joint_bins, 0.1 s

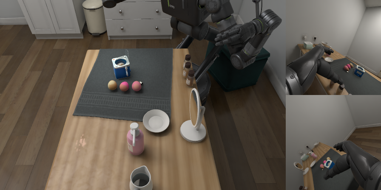R joints 69 47 -8 134 -112 81 -79, 481 -148 320, 27 89 -36, 96 -29 0, 96, tips 15 -12 123, 21 106 124, 4 106 125, -13 107 122, -28 104 102. L joints 17 42 67 126 93 -87 41, 382 418 250, 52 -71 -46, -85 -40 -34, 96, tips 15 12 123, 24 -105 124, 6 -106 125, -10 -40 68, -22 -39 60. Torso joints 123. Camera 1149 762 751, -47 -50 -73, -71 70 -2

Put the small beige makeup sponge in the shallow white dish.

128 128 128 128 128 128 128 255 128 128 128 128 128 128 128 128 128 128 128 128 128 128 128 134 133 116 125 132 133 121 255 128 128 128 128 128 128 128 128 128 128 128 128 128 128 128 128
